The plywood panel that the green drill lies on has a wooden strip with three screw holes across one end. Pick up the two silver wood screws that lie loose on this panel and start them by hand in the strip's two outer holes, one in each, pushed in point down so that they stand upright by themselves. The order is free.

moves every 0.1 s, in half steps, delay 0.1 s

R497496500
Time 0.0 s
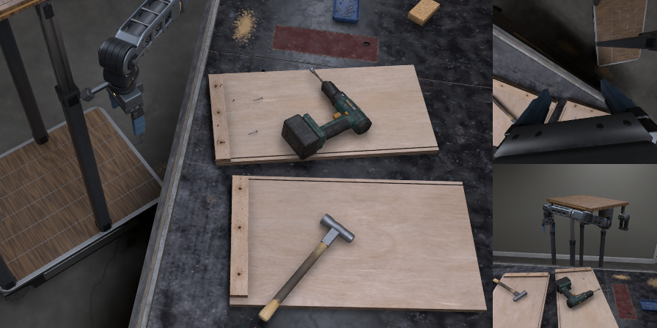C556 R443856517499600500440499580094e472812602

R487498490493502511500
R470502475483504527500
R455498457471502547500
R444484443459502561500
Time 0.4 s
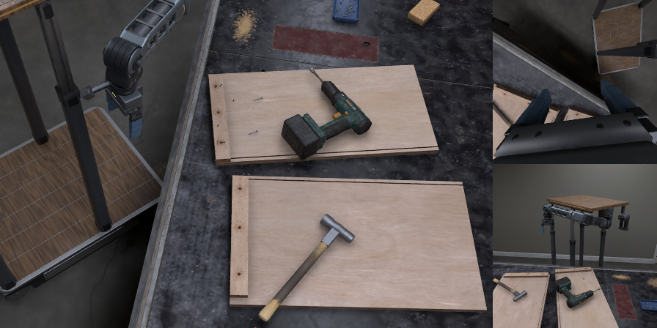C556 R439856514486599492441498581094e473815602

R445458434450498571500
R452428431442494578500
R472396433439488580500
R495370440439482580500
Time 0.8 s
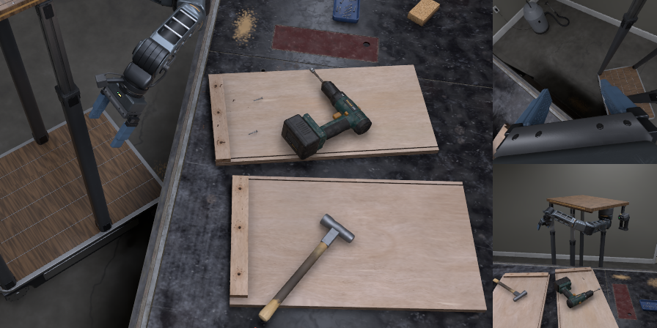C556 R429843498438564455439497579094e482839607

R524354450440476579500
R552346463441472576500
R575348478445468569500
R593354492451468567500
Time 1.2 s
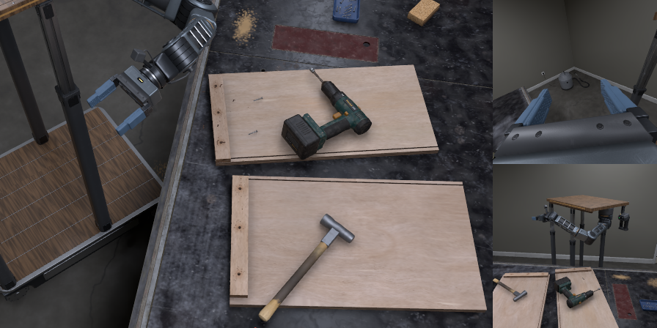C556 R437817490430510430429493570094e483854609

R605366503456468564500
R615376513459466561500
R620388524463466556500
R629396533464466557500
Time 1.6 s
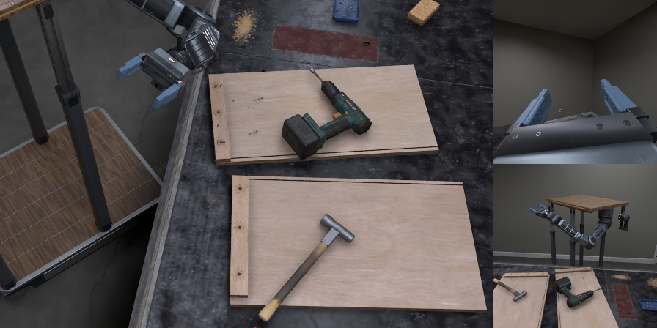C556 R460791491454462420420478556094e482866610

R637410539468466556500
R639426545471464554500
R643448550476462553500
R635480543485464548500
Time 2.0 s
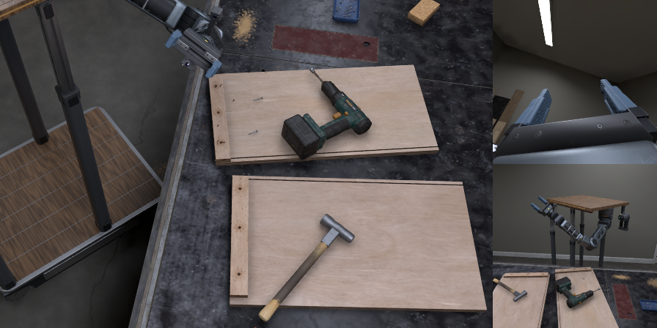C556 R493774501500434425421455541094e484868615

R639510539494462546500
R638540535505460545500
R638566535515458544500
R631584536521458542500
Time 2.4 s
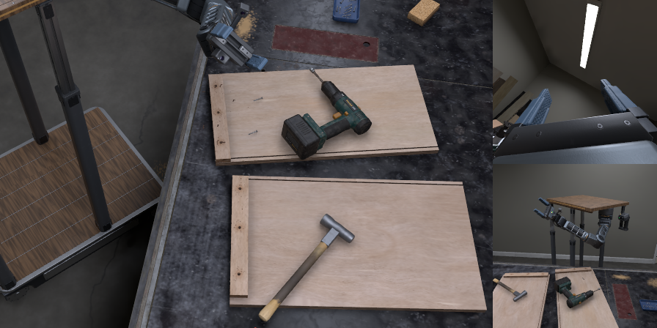C556 R523782509541441430431430518094e492857630

R620598537525460541500
R612608541530462540500
R599618546535466541500
R587624554538468541500
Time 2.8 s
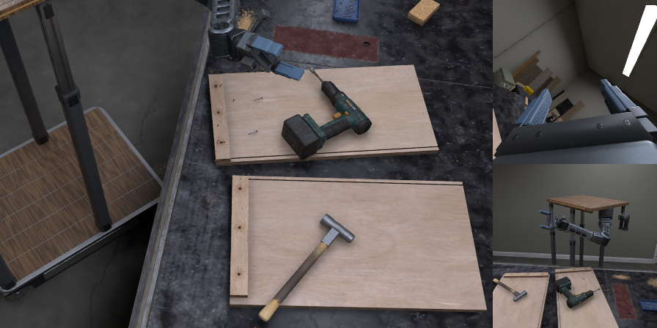C556 R547804518572471437453413486094e495851639

R570630559539472543500
R553636565540474547500
R535642572543476550500e506480536
R519644577545480553500
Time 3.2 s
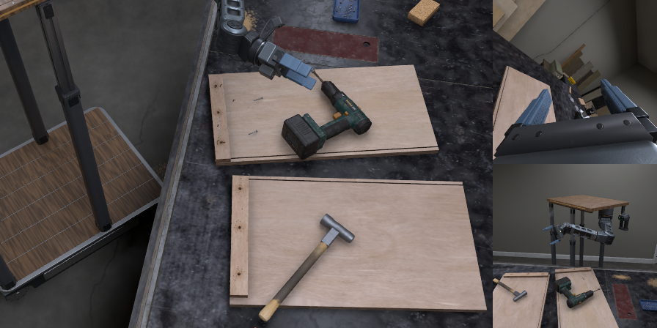C556 R558829529585508448483411458094e496849645

R504642584547484555500
R486640585546488558500
R467640590546494560500
R449634593544498565500
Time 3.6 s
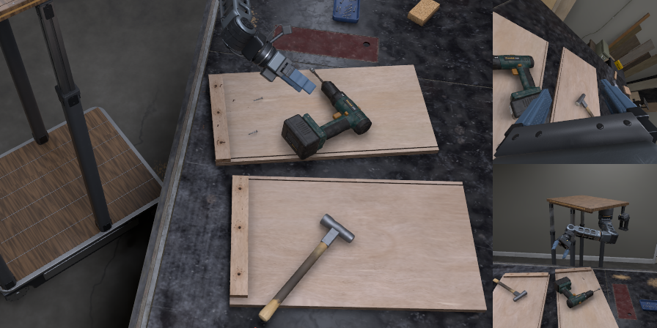C556 R557863549573561469524435428094e497848654

R429626593542502569500
R410614593542506571500e500518523
R398598587536510571500e499524524
R395574577530510569500e498526520
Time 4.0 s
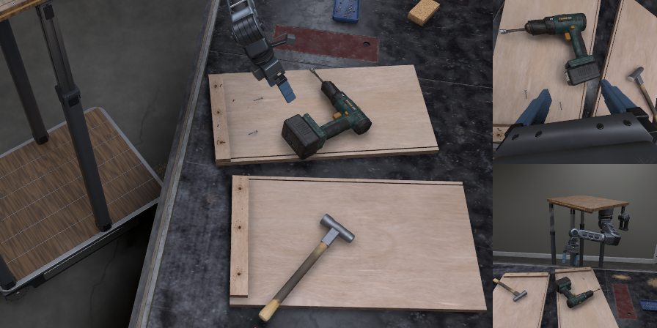C556 R543886566539591488542470414094e497851658

R405548558521508558500e498518514
R423530539514506546500e500502510
R451512522507504528500e500494510
R478502508e501494502
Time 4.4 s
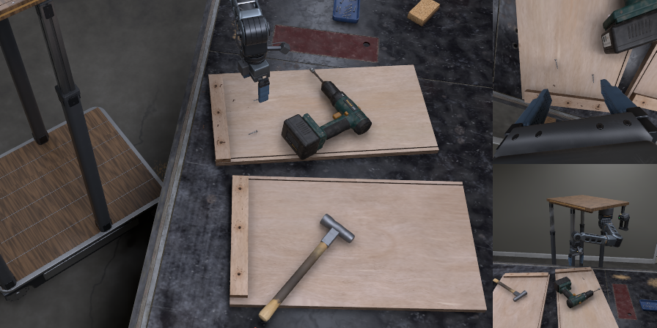C556 R525896578503600500543499410094e497854662

Re500498500
hold
hold
hold
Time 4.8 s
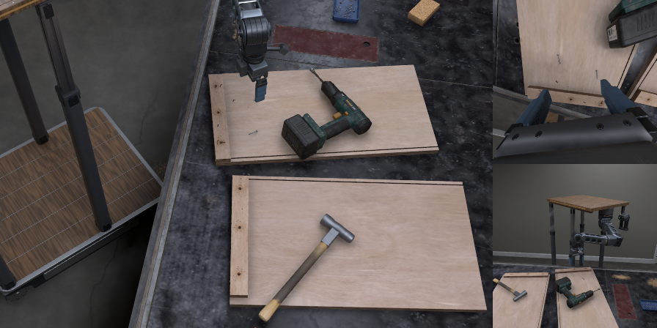C556 R524896578500600500542500409094e497853663

hold
R496494498
hold
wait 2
R505508478500500500460
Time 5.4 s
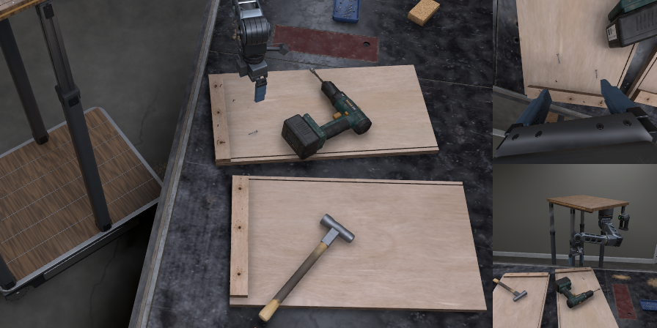C556 R524895578500600500542500409094e497853663

R515522455500500500460
R522546438500500500460
R524564437
R519582447500500500460e491532443
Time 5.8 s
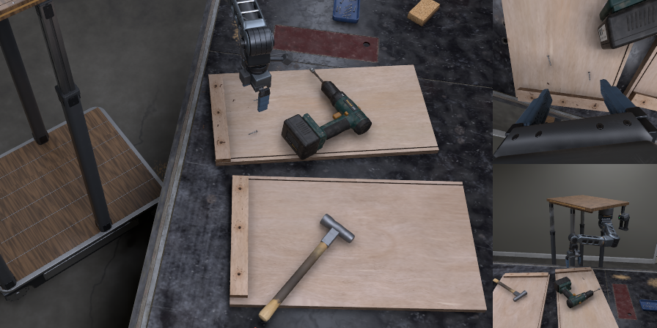C556 R527903569500600500543500409084e496857651

R512582464500500500465e490534462
R507568484e492532483
R499548493e495526494
R499524498
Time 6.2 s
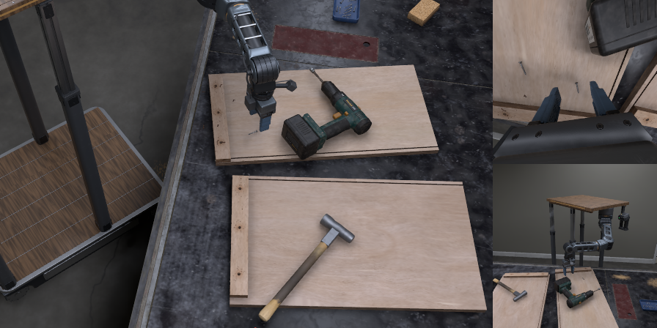C556 R530919562499600501543501410048e495863645

hold
hold
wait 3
R497494503
hold
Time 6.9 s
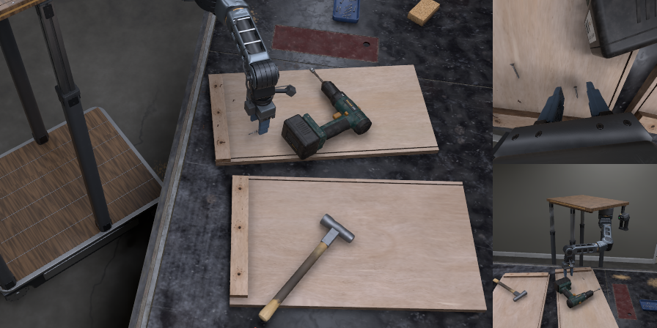C556 R530921562500600500542501409044e495864645

hold
R498496501
hold
R498498501500500500478
R498508501
R500518500499502498500
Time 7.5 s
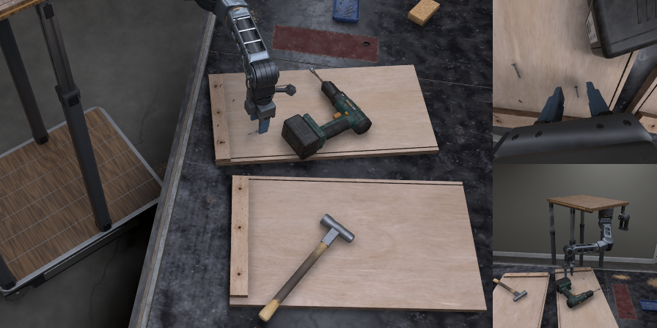C556 R530921562499600500542501409044e495864645

R499522498
R499520498
R500518500
R498514501
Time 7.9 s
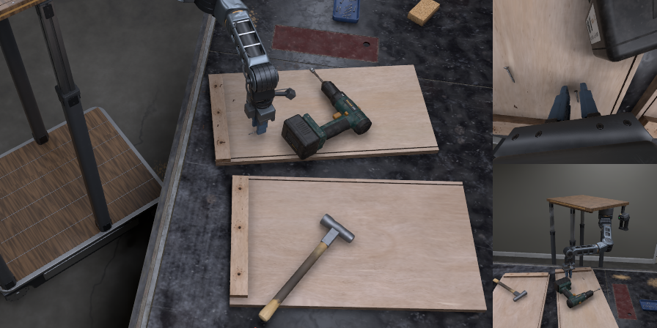C556 R530926562500600500542500409022e494867645

R497508500
R497504500
R497502500
hold
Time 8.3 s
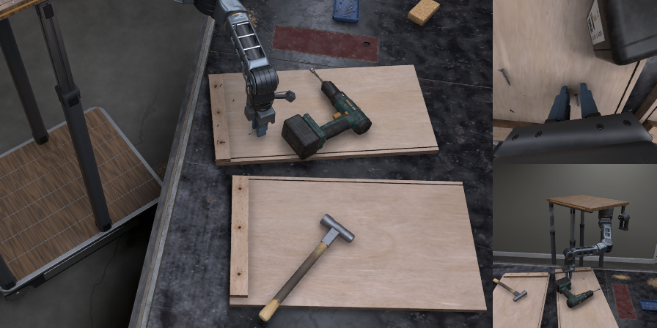C556 R530928562500600500542500409022e494868645

hold
R498500501
R498498501499500498494
hold
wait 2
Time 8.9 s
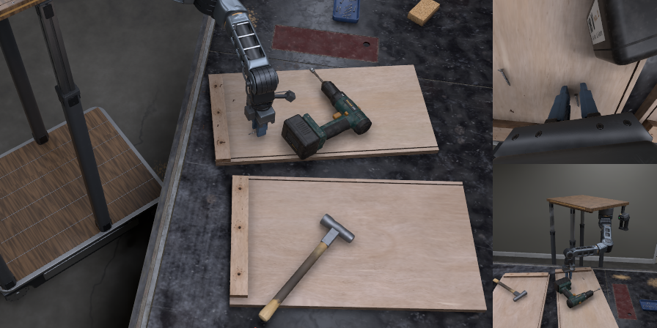C556 R530928562500600500542500409018e494868645

R497496500500500500494
hold
R499496498500500500496
hold
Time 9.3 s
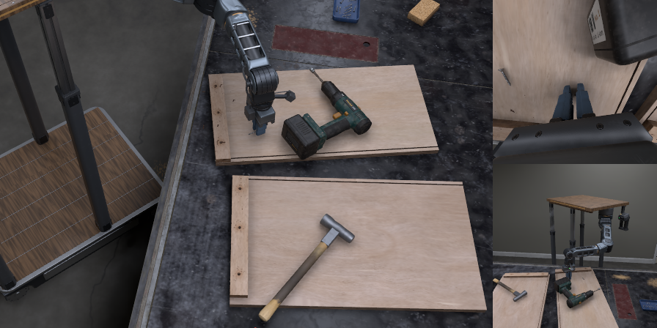C556 R530928562500600500542500409008e494868645

R498496501499500498497
hold
R497496500502502499500
R497490497503504495500
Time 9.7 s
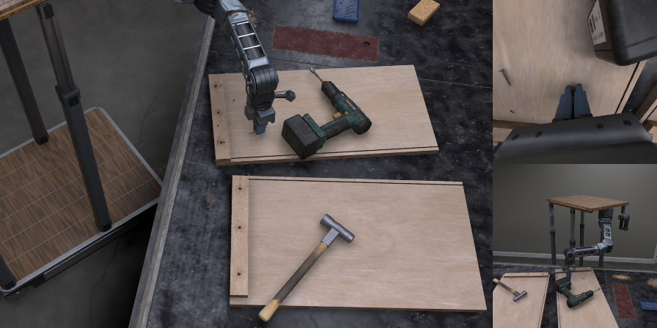C556 R530928562500600499542499409007e494868646

R497482497507508489500
R496468495509514480500
R494456492513520472500
R487448490515526465500e507450497
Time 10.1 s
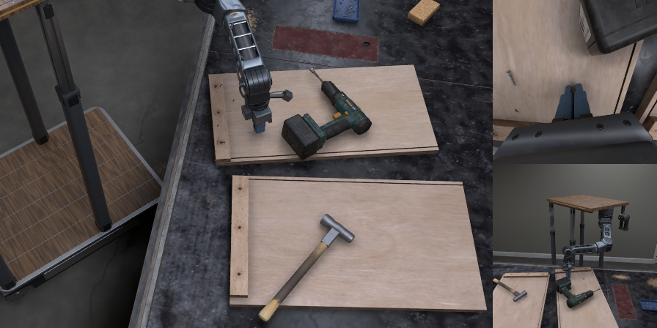C556 R530922561514599506532501405007e495863644

R481446489516530459500
R476448489515532455500
R472456487514532453500
R464464488511534453500
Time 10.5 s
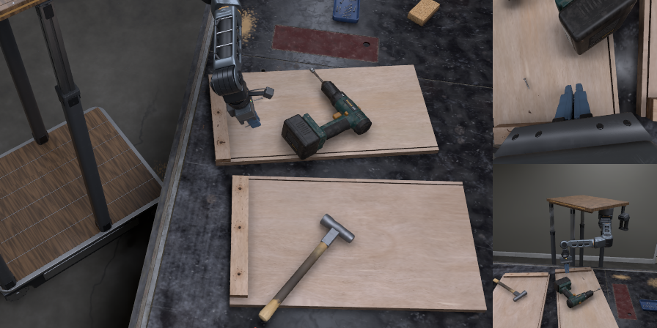C556 R527914559541591509514504401007e496855644

R462470487508534453500
R457478488505532452500
R454486488502532452500
R454494491500532452500
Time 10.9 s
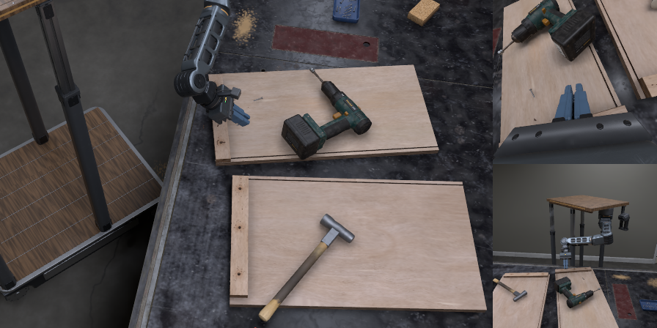C556 R518908556574568498490508401007e496849643

R454500494497532451500
R458506493495530458500
R465508495494526464500e496502485
R472508497495518471500
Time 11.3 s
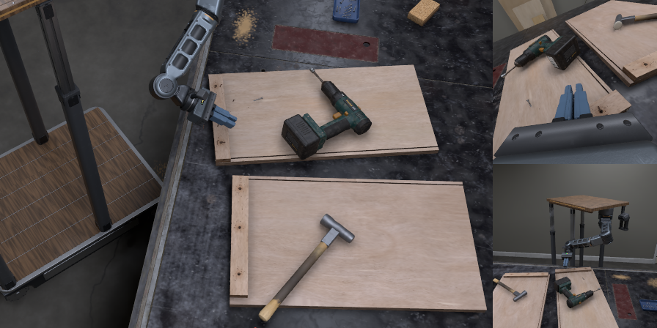C556 R510910555588542478471511405007e496849642

R480506498497514480500
R490504500
R496500501499502496500
hold
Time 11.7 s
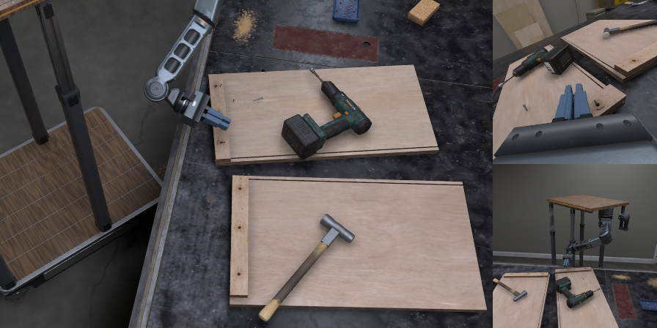C556 R508911555590533472467512407007e495849640

hold
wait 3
R499496498
hold
hold
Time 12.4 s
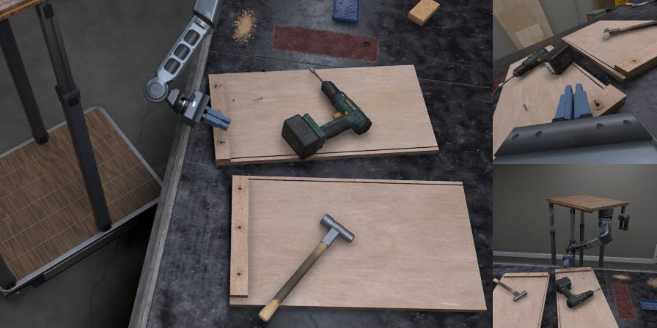C556 R508911555590533472467512406007e495850640

hold
R493498482
R488500466
R486502457
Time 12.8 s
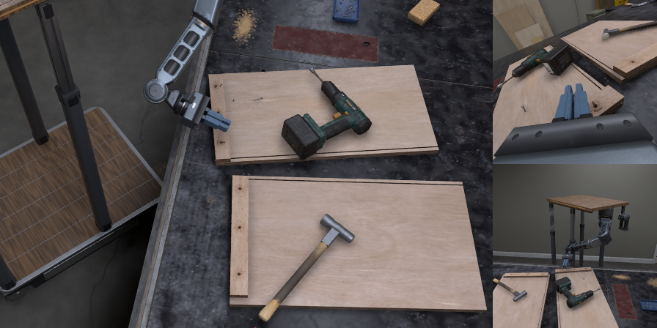C556 R507912551590533472467512406007e495851637

R490504465
R492506473
R493506485
R495504494
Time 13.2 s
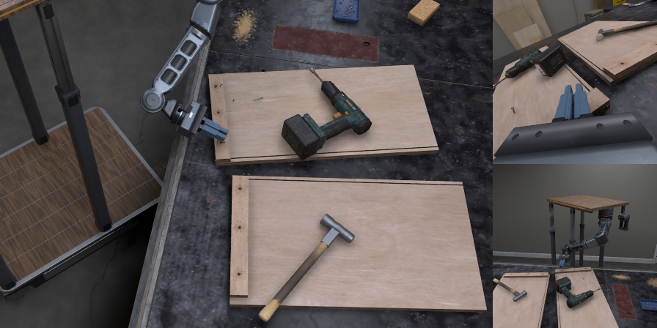C556 R506913546590533472467512406007e493853632

R499504498
R498506501
R497506500
R496506501
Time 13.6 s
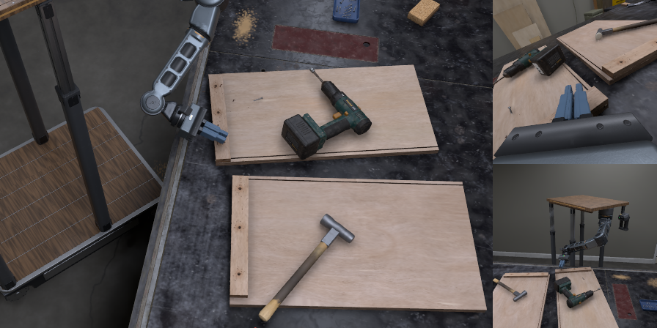C556 R506915545590533472467512406007e493854631

R496504501
R496506501
hold
hold
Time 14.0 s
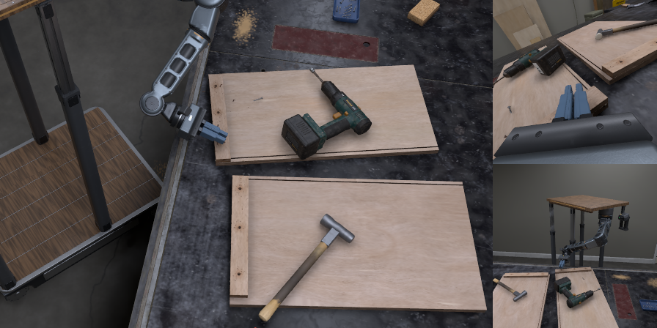C556 R505915545591531472467512406007e493855631

R494500502503502503500
R493496503
R492494506
R492494506
R494498505
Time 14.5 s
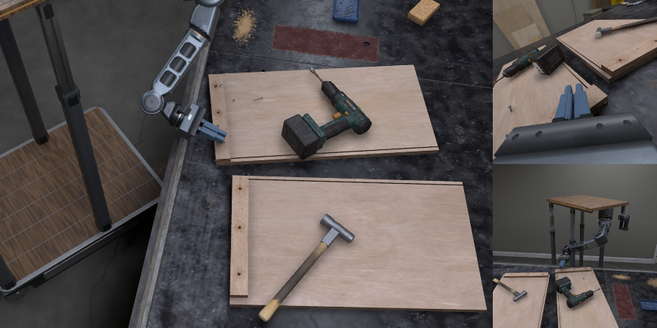C556 R505915546590533472466513407007e493854632

R496502501
R499502498
R502500496
R506498495
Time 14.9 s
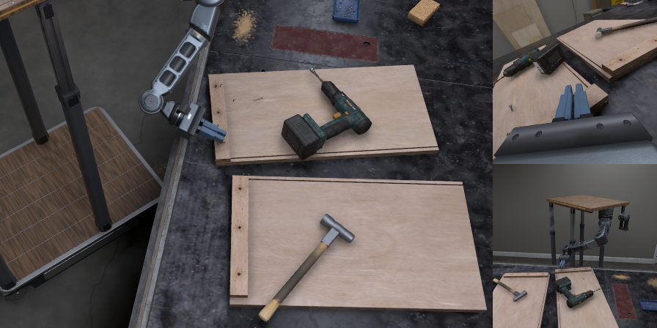C556 R505915546590533472466513407007e493854632

R505498496
R503498497
R502498499499500498500
R500496500492500491500e496502488
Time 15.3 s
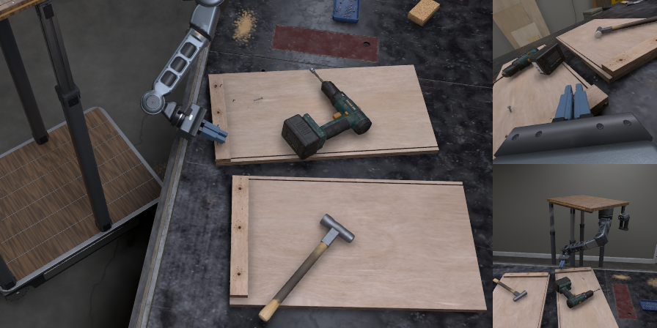C556 R505915546590533472466513407007e493854632

R496496501487500480500
R494496502483500475500
R494498502483500475500
R494498505483500475500
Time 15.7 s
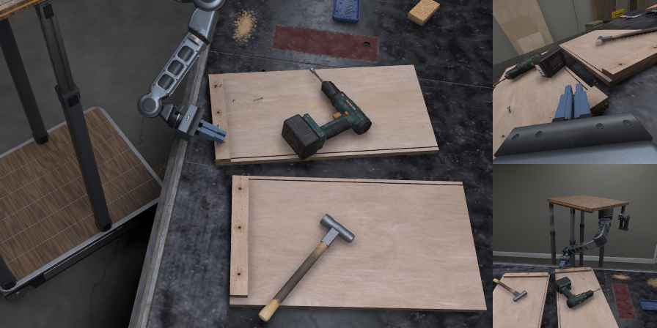C556 R505915546593522470467509406008e492856630

R494500505484500477500
R495502504490500485500
R497502500499500496500
hold
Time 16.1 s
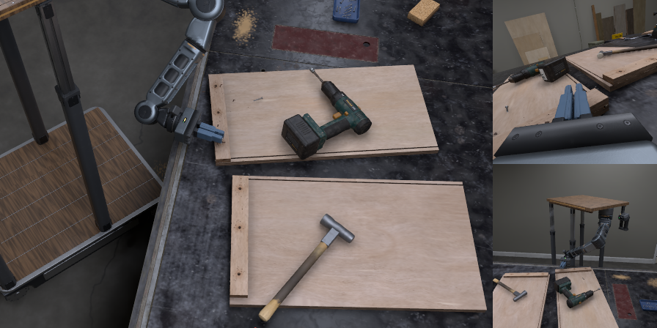C556 R503916547595505468468504405007e491861627

hold
R497500500498500501500
R497504500494500502500
R497506500
